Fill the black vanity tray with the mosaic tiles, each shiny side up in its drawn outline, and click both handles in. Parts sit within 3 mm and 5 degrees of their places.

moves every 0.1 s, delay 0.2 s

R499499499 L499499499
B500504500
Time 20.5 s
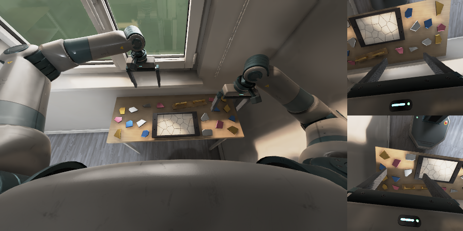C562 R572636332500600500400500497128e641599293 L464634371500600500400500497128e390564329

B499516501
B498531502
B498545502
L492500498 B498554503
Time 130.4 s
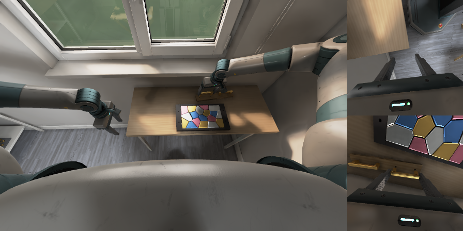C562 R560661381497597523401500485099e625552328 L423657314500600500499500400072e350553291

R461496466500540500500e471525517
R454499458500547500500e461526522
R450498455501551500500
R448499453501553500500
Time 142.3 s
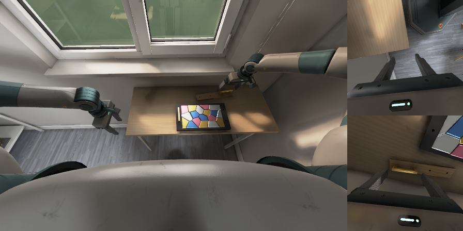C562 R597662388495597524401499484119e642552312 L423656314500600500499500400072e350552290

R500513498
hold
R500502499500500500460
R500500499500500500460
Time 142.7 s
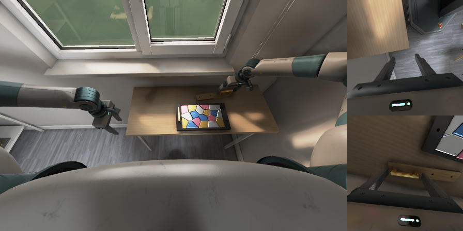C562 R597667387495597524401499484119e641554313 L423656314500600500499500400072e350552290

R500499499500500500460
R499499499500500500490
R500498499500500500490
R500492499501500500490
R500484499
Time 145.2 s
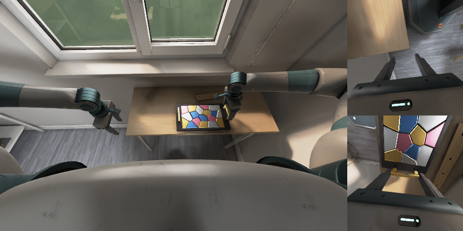C562 R588660341525597501496500600099e644564309 L423656314500600500499500400072e350553291

R500500499
R500500499
hold
hold
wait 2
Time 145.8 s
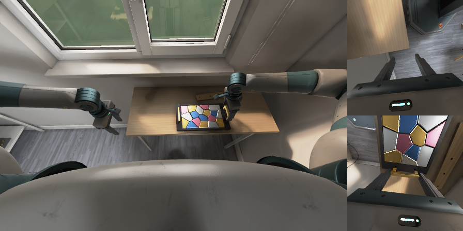C562 R588661341524597501496500600099e644565309 L423656314500600500499500400072e350553291

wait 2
R501501499
R501502498
R502504498
R501505499
R501506499
R500506499
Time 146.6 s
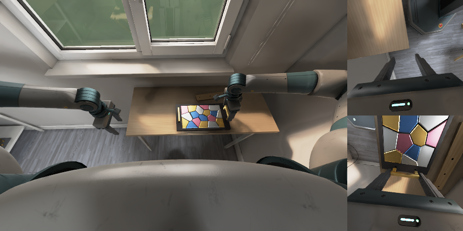C562 R588662341524597501496500600099e644565309 L423656314500600500499500400072e350553291

R500505499
R500505499
R500505499
R500504499
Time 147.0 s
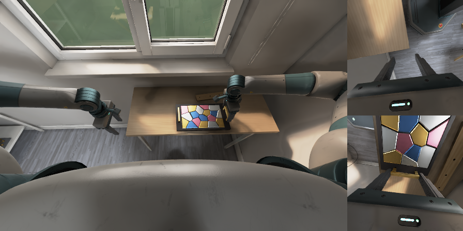C562 R588664341524597501496500600099e644566309 L423656314500600500499500400072e350553291

R500503499
R500501499
hold
hold
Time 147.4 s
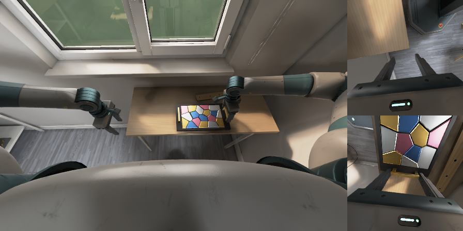C562 R588665341524597501496500600099e643567309 L423656314500600500499500400072e350553291

R500502499
R500505499
R500508499
R500510499
hold
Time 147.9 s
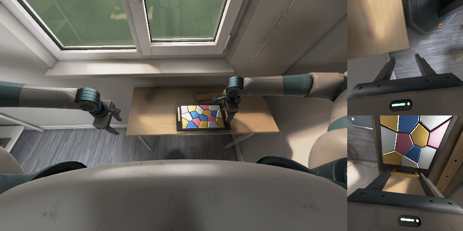C562 R588666341525597501496500600099e643567309 L423656314500600500499500400072e350553291

R501509499500500500500
R501506499
R501502499
R501499499
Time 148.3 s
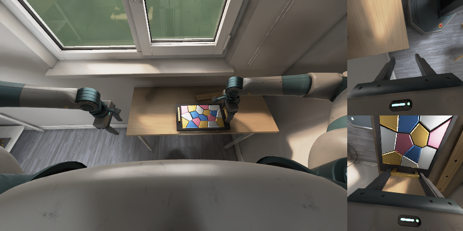C562 R588666342525597501496499600099e643568310 L423657315500600500499500400072e350553292

R501496499
hold
hold
hold
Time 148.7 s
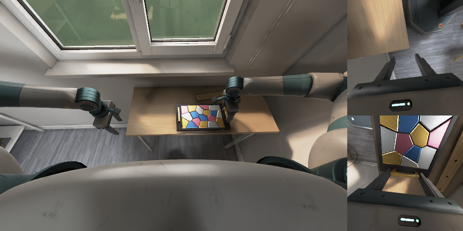C562 R588666341524597501496500600099e643567309 L423656314500600500499500400072e350553291

R500496499
R500496499
hold
hold
hold
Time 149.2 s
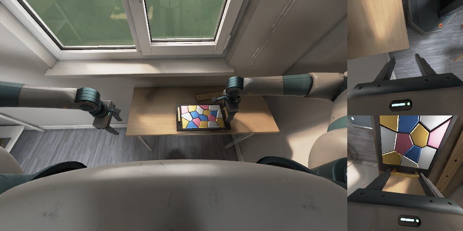C562 R588665341525597501496499600099e643567309 L423656314500600500499500400072e350553290

hold
hold
R500499499
R500501499500500501517
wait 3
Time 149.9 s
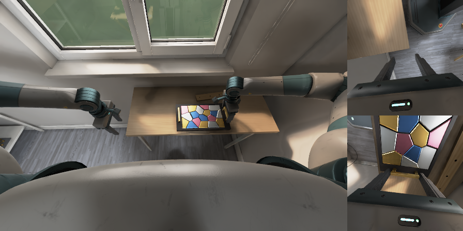C562 R588666341524597501496499600116e643567309 L423656314500600500499500400072e350553290

R500499499
R500493499
R500485499
R500477499
R501472498e503483500
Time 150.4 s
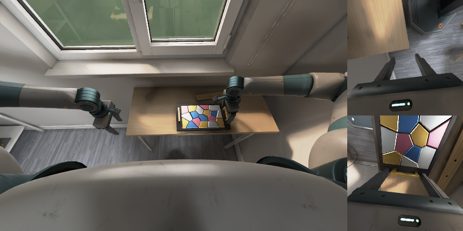C562 R588664341524597501496500600116e644567308 L423656314500600500499500400072e350553291

R504476498500500501500e506485496
R511484496500500503500
R527493494499500508500
R544497491499500512500
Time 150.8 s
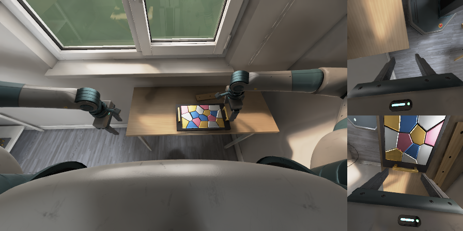C562 R589656341523597501496499600116e646562307 L423656314500600500499500400072e350553291

R556499488499501516500
R558500487499500517500
R546499490500500514500
R530499494500500509500
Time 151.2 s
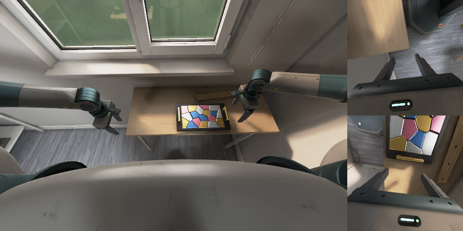C562 R605656338508600500497501600116e659558286 L423656314500600500499500400072e350553291

R514499497
hold
R501499499
hold
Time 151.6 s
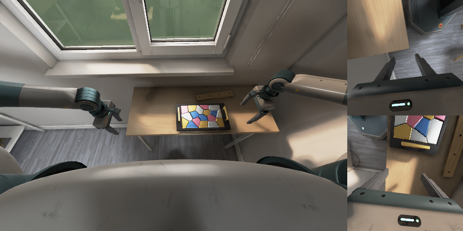C562 R612656337500600500497500600116e663557277 L423656314500600500499500400072e350553291

hold
hold
hold
hold
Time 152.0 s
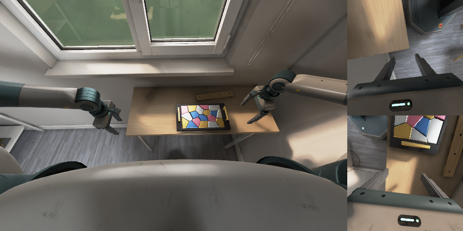C562 R612656337500600500497500600116e663557276 L423656314500600500499500400072e350553291

hold
hold
hold
hold
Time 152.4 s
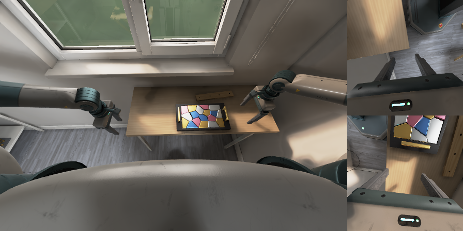C562 R612656337500600500497500600116e663557276 L423656314500600500499500400072e350553291

hold
hold
hold
hold
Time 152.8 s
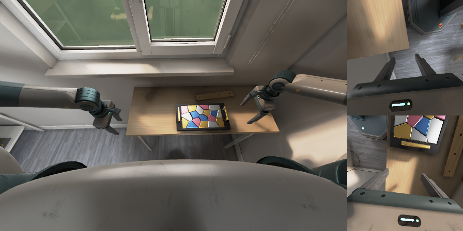C562 R612656337500600500497500600116e663557276 L423656314500600500499500400072e350553291

done
